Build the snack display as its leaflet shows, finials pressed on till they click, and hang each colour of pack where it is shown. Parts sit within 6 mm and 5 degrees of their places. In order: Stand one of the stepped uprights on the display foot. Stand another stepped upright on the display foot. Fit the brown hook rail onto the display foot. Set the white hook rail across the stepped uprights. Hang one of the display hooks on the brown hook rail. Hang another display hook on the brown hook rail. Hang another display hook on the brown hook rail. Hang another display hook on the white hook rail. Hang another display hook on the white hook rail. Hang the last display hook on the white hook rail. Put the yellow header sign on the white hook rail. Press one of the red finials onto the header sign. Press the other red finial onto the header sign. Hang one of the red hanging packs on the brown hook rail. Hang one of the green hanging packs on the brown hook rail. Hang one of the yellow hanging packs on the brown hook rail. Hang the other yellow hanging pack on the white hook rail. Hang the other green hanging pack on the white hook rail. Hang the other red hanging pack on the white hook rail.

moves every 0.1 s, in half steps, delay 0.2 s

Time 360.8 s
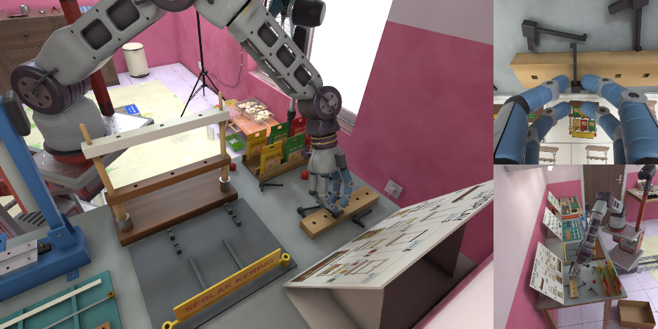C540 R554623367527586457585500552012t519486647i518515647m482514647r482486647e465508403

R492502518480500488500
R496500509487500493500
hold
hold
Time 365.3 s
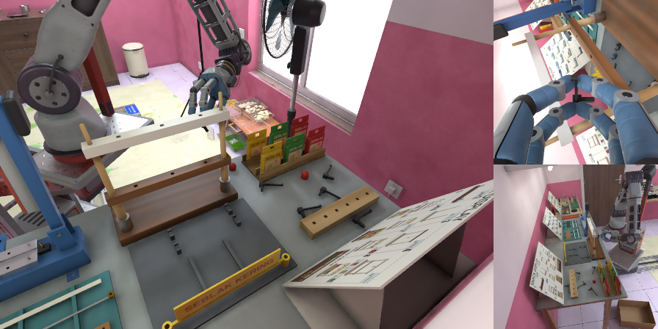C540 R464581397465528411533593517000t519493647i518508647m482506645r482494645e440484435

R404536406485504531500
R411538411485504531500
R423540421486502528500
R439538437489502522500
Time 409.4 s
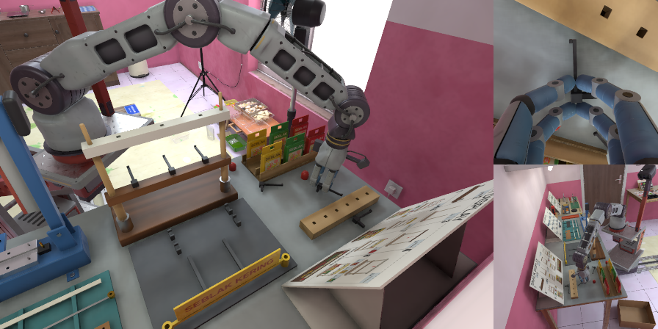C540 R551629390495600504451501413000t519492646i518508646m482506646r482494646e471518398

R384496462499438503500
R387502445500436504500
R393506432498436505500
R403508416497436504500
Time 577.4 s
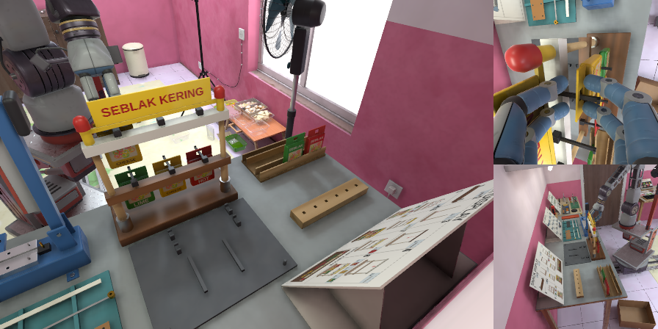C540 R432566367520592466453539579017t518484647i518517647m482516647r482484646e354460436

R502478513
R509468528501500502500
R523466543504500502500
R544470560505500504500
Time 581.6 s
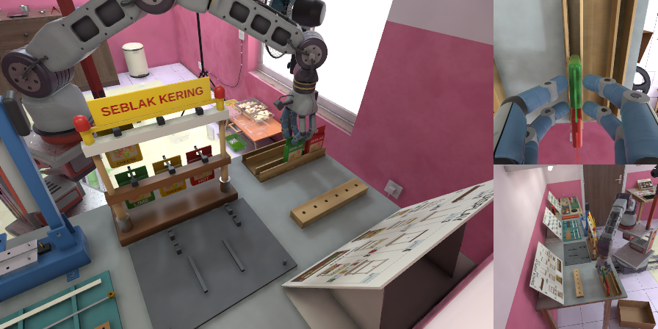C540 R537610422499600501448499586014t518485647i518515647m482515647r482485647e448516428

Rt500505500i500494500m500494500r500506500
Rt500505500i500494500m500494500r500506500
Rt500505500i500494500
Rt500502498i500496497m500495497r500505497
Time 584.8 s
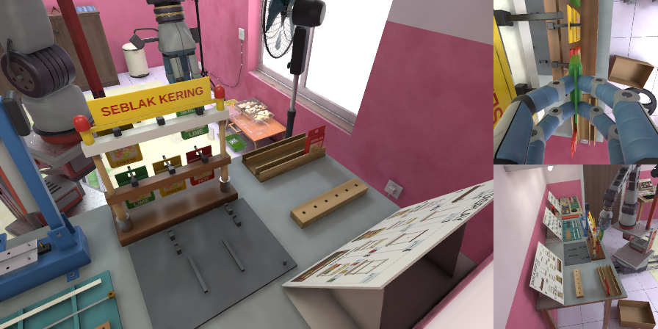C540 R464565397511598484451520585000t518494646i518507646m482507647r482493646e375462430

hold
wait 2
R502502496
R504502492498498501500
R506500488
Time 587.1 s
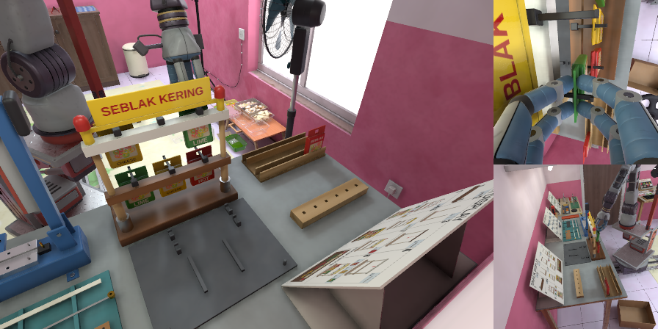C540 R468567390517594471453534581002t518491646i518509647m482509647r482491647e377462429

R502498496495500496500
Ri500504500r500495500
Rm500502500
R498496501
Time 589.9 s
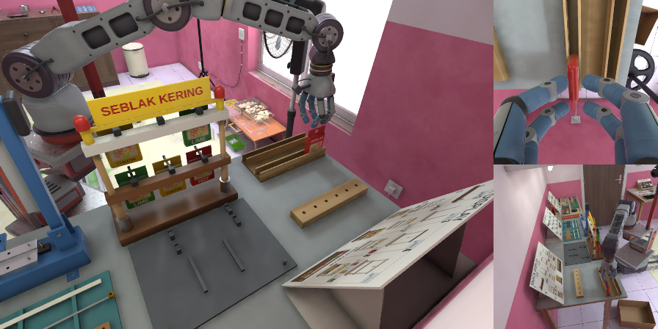C540 R554603433507600504448500585015t518484646i518516647m482516647r482484647e456531432

hold
hold
hold
R500514500
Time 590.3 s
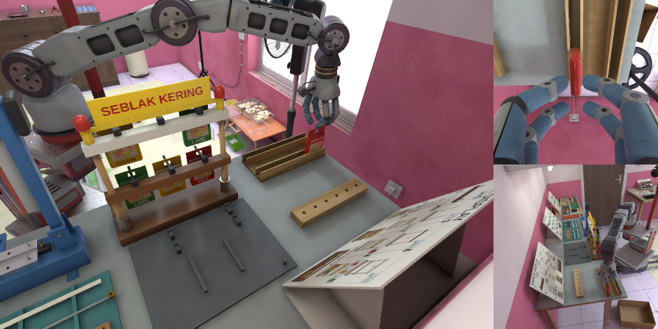C540 R555603433508600505448500585015t518484646i518516647m482516647r482484647e456533432

R500526500
R500536500502500499500
R500530500
R500522500
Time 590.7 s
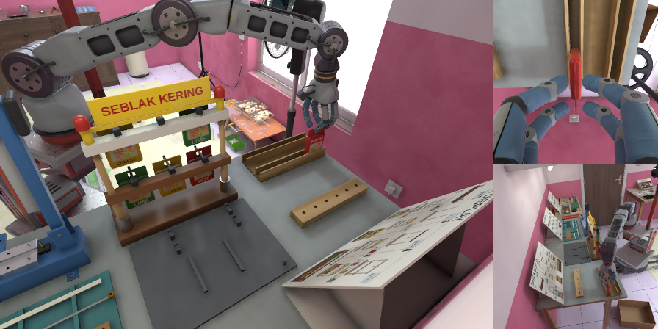C540 R555607433508600505448499585015t518484646i518516647m482516647r482484647e457534432

hold
hold
Rt500501500i500498500m500498500r500503500
Rt500504500i500495500m500494500r500506500
hold
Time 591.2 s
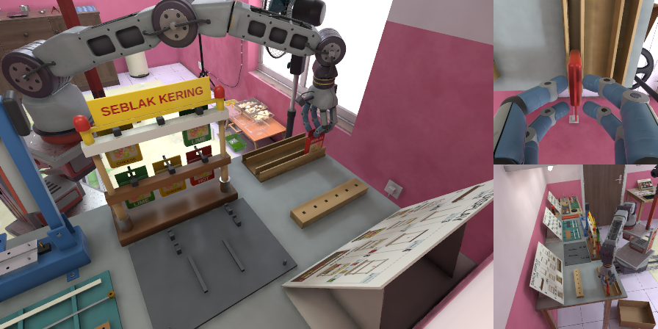C540 R555610433508599506448499585015t518485646i518515646m482516647r482484647e457534432

Rt500504500i500495500m500494499r500506499
Rt500504500i500495500m500494499r500506499
Rt500504500i500495500m500495500r500506500
Rt500504500i500495500m500495500
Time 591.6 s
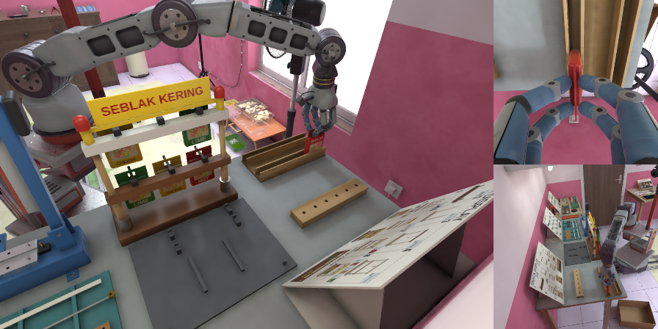C540 R555610433508599506448499585004t518490646i518510647m482509646r482491646e457534432

Rt500504500i500498500m500501500r500499500
Rt500502499i500495498m500495498r500505498
Rt500505497i500490495m500490495r500511495
Rt500508496i500486493m500485493r500515493
Rt500508496
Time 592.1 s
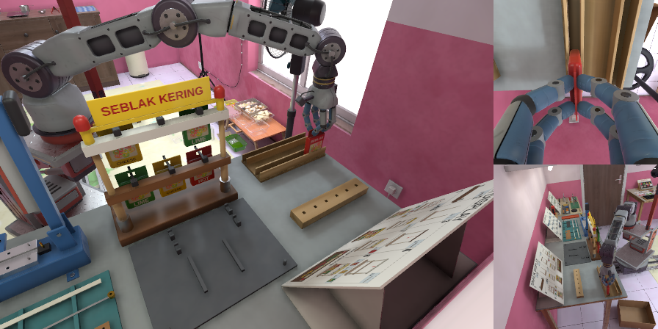C540 R555610433508599506448499585000t518492647i518507647m482508647r482492647e457534432

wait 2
R499482498
R495462496
R483446490499502498500
R468446486496502498500
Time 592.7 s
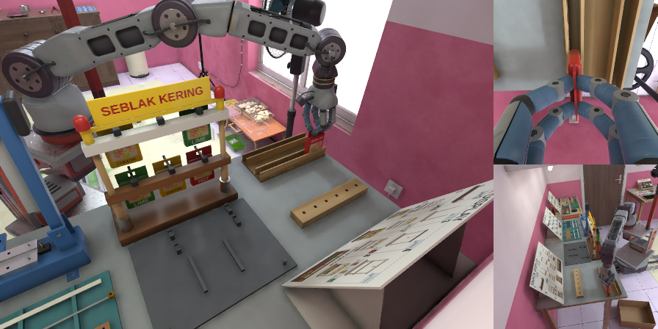C540 R555608433508599506448499585000t518493646i518506646m482507646r482493647e456533432

R445444480496500498500
R424446478494500499500
R401446477494500499500
R387448481495500496500
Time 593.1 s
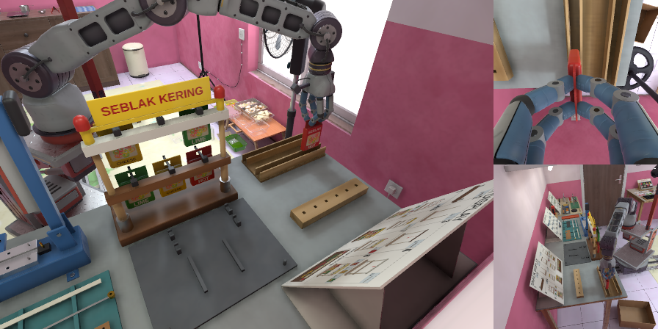C540 R547597430510599504448502586000t518493646i518506646m482507646r482493647e447512431

R379448480495500496500
R377450478494500499500
R379452477494500499500
R378454475494500499500
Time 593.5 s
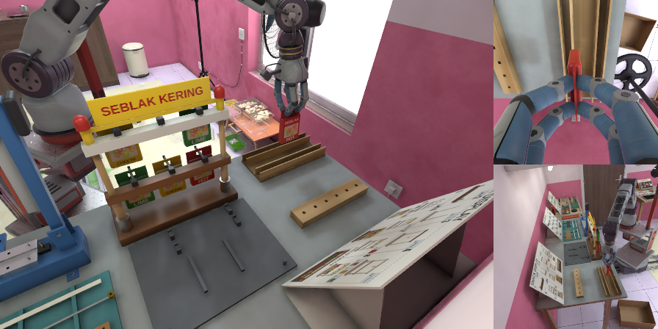C540 R525587426513599500449507586000t518493646i518506646m482507646r482493647e427488430

R377458474494500499500
R377460471494500499500
R377462467494500499500
R377462464494500499500
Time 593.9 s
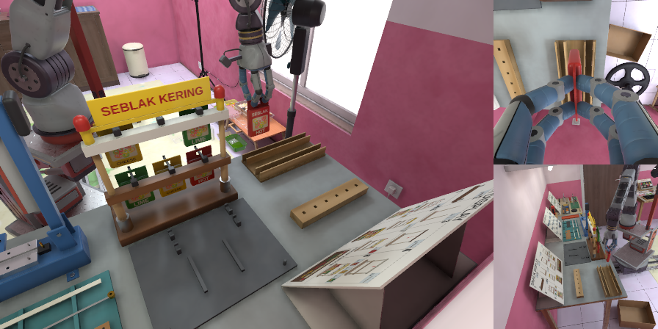C540 R501578420515599496449511585000t518493646i518506646m482507646r482493647e404472430

R379464460494500499500
R380466457496502498500
R382470450496502498500
R387476442494500499500
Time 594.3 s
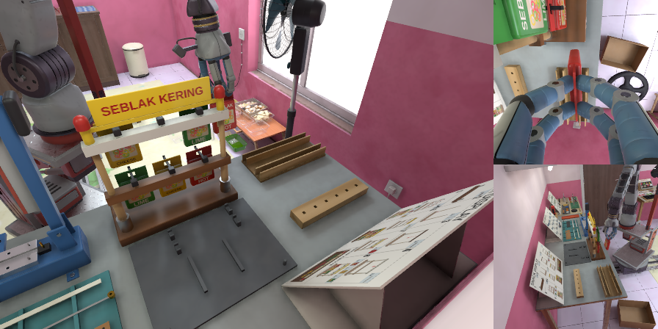C540 R476570413517598493449515585000t518493646i518506646m482507646r482493647e380463430

R395482434494500499500
R406490429
R428496428497500500500
R450502432
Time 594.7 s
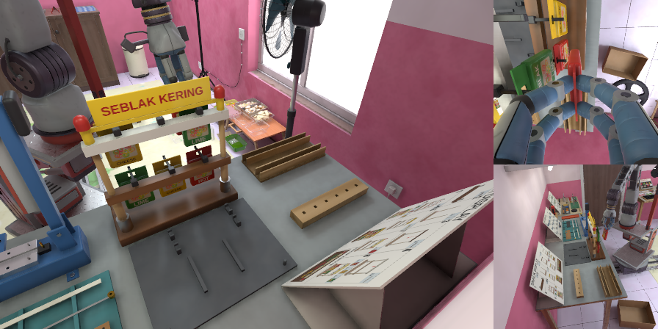C540 R454566401519598490450519585000t518493646i518506646m482507646r482493647e361460433

R476502444497500502500
R493502459
R501500477
hold
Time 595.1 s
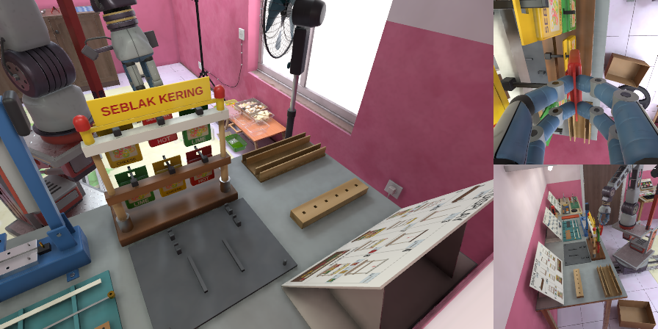C540 R445566388519597488450520584000t518493646i518506646m482507646r482493647e359460433

hold
hold
hold
hold
R504500495499504498500
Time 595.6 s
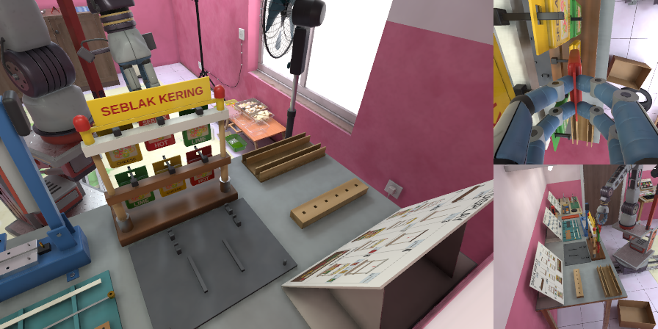C540 R445566386519597488450520584000t518493646i518506646m482507646r482493647e360460433

R506500491
R508500487498504497500
R508498487498502497500
R510496486495500496500
R510498486495500496500
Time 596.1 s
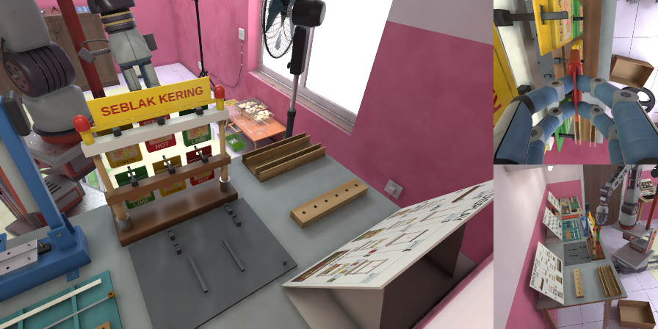C540 R446566385520597487452522585000t518493646i518506646m482507646r482493647e361460432

R508504487492500496500
R505508489
R502508496496500498500
hold
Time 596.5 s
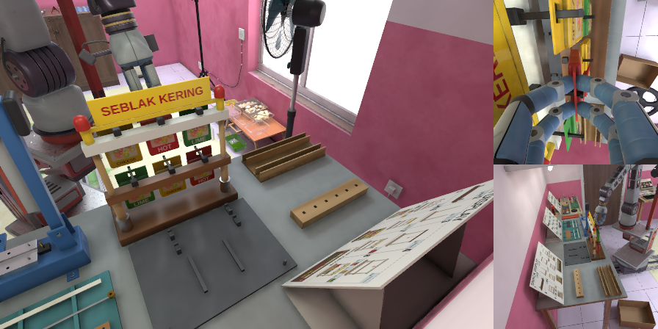C540 R448566382522596483453526584000t518493646i518506646m482507646r482493647e362460432

R500500500
hold
hold
R502500499499500498500t500504498i500494497m500493497r500507497
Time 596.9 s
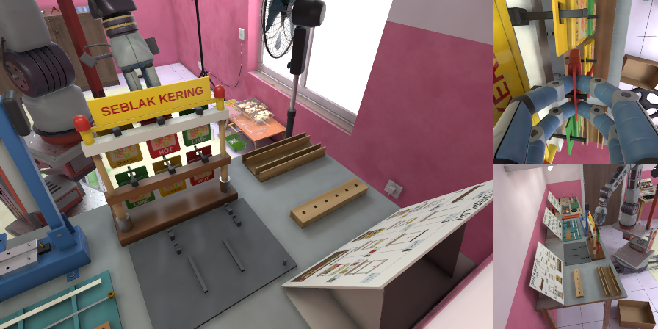C540 R448567381523596482453527584000t518493646i518506646m482507646r482493647e362460432

R502500496496500498500t500501500i500499500m500499500r500501500
R503500493493500497500t500499500i500501500m500501500r500499500
R504500492492502496500
R506502491491502494500t500499500i500501500m500501500r500499500
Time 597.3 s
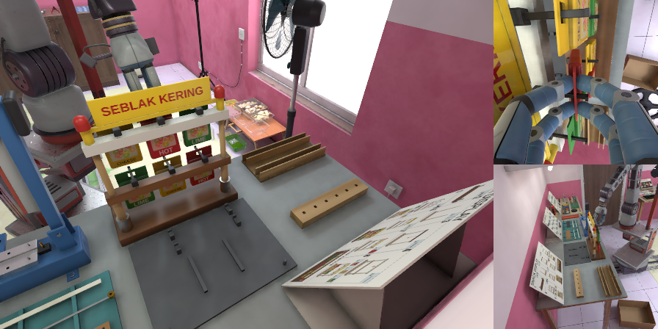C540 R449567380524595479454530583000t518492646i518507647m482508647r482492647e361460432

R506502491491502494500t500499500m500501500
R506500491491502494500t500495500i500505500m500505500r500495500
R505498494492500496500t500493500i500508500m500507500r500492500
R502498496r500493500
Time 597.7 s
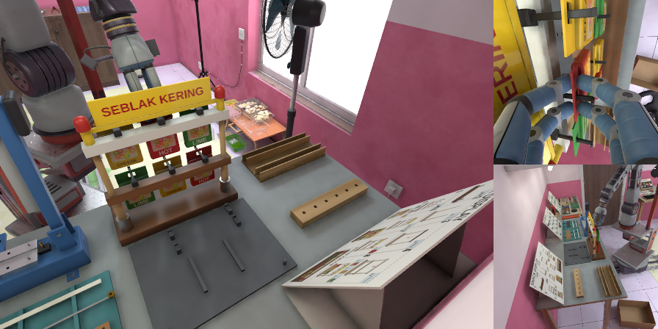C540 R450567378527592473456537582004t518489646i518509647m482510647r482490647e361460432

R500498497497500500500t500498500i500504500r500496500
R500498500
R500496503
R495488503
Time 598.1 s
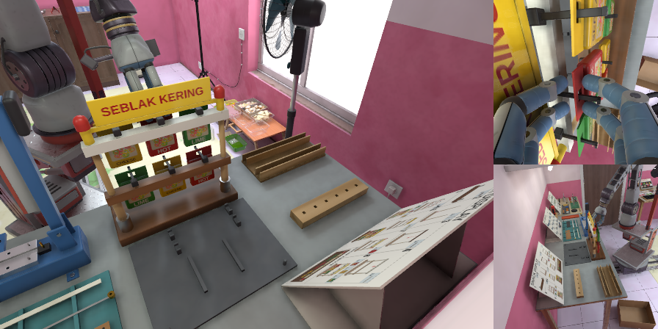C540 R450566378528592471457539581015t518484646i518516647m482516647r482484647e360460432

R493478505499500498500
R495472506493500497500
R495472506488502496500
R495472503481502497500
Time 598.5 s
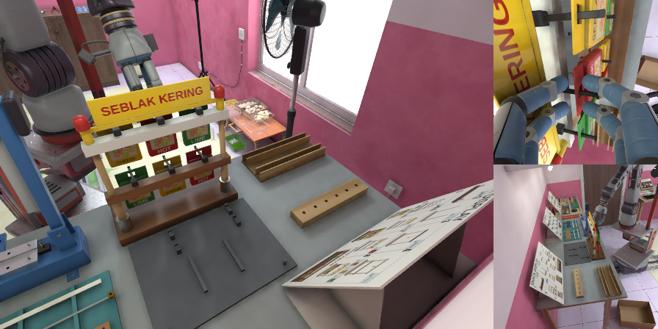C540 R449563379529591470457541581015t518484646i518516647m482516647r482484647e357460434

R498474501477502494500
R503478498471502493500
R505482497470502492500
R506486498473500492500
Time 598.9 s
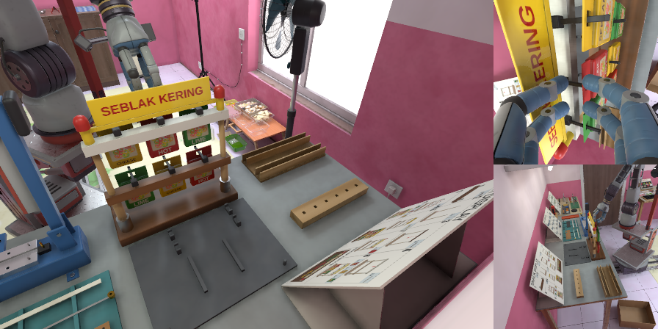C540 R449557379531584455460554574015t518484646i518516647m482516647r482484647e352460436

R503488498478500493500
R503494498488500496500
hold
hold
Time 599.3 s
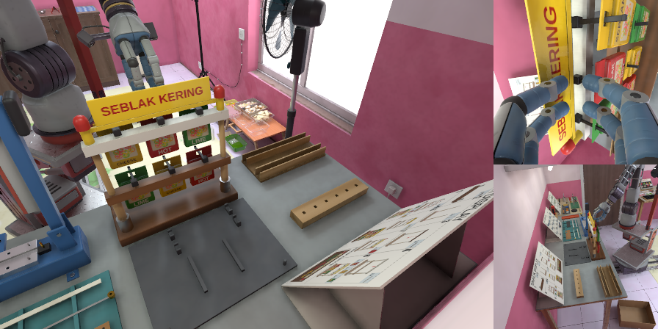C540 R450555378534575443463566565015t518484646i518516647m482516647r482484647e350460436

hold
hold
hold
hold
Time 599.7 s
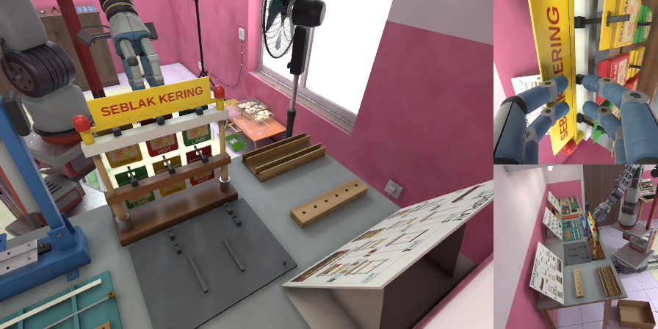C540 R450555378535575443463567565015t518484646i518516647m482516647r482484647e350460436

hold
hold
hold
R502500496
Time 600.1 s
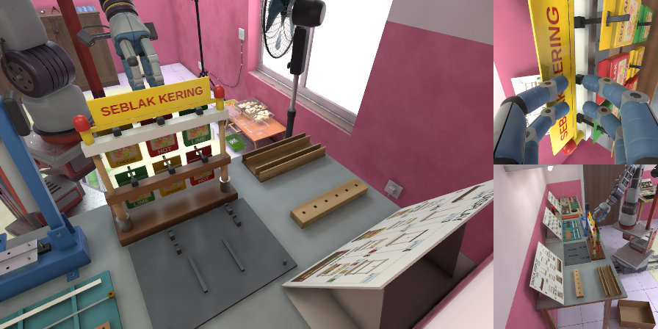C540 R450555378534575443463567565015t518484646i518516647m482516647r482484647e350460436

R504500492
R508500490
R508500487
R508500487
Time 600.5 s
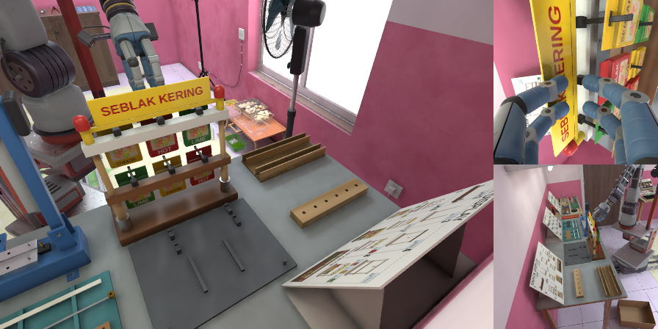C540 R450555376535575443463566565015t518484646i518516647m482516647r482484647e351460436

R507500485497502500500
R508498487
R510500486
R508500487
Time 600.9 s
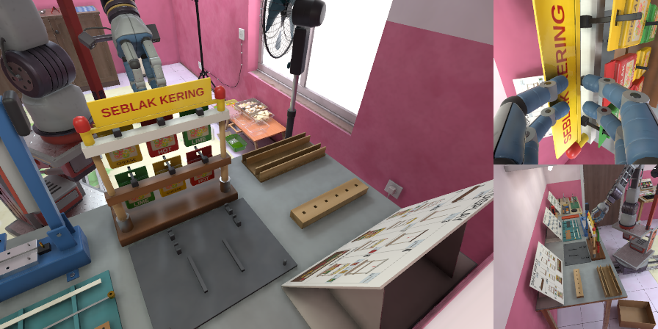C540 R452555374534574442463567564015t518484646i518516647m482516647r482484647e354460435

R506500491
R504498495
R502500496
hold
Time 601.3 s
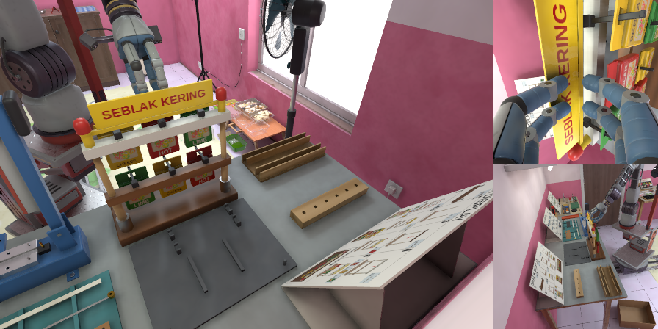C540 R453555372534574442463567564015t518485646i518516647m482516647r482486646e355460435

Rt500499501
Rt500498501r500496501
hold
hold
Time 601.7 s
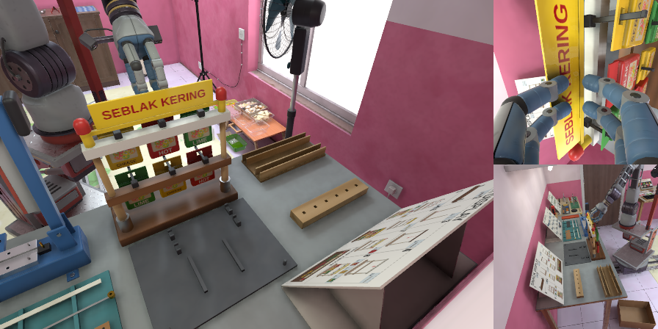C540 R453555372534574442463567564014t518485646i518516647m482516647r482486646e355460435

R500500503r500495501
R497500507
R494500512t501497501r500495501
R491500516t500499500
R486496522503500500500t500501500
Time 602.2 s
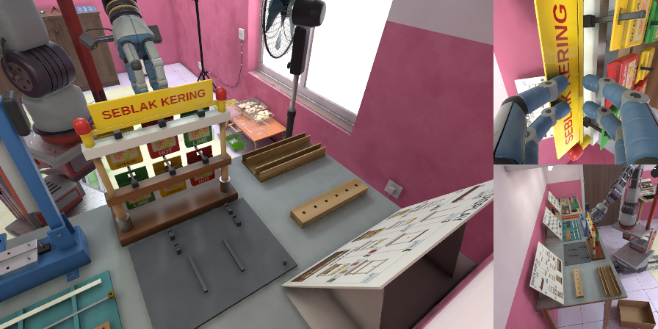C540 R453555373534574442463567564016t518484647i518516647m482516647r482483647e354460435

R483492529507500503500t500500499i500502500m500501500r500500499
R476478539512500506500t500496500i500505500m500505500r500497500
R472462547518500512500t500492500i500508500m500508500r500494500
R466444556527500518500t500490500i500511500m500511500r500491500
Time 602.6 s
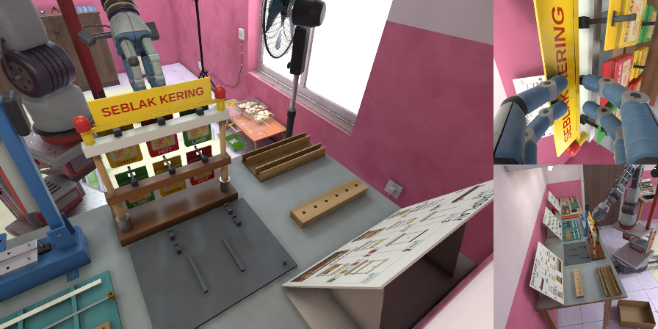C540 R450554378533576444463565566017t519483647i518516647m482516647r482482647e349460437

R465436561534500520500
R465436561534500520500i500505500
R471444552530498518500
R483466531520498511500
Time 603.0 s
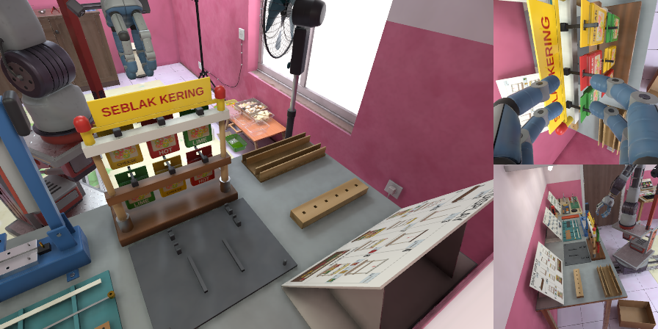C540 R443543390524588459456548576038t519473647i518527647m482527647r482473647e339461439

R494486512
hold
hold
hold
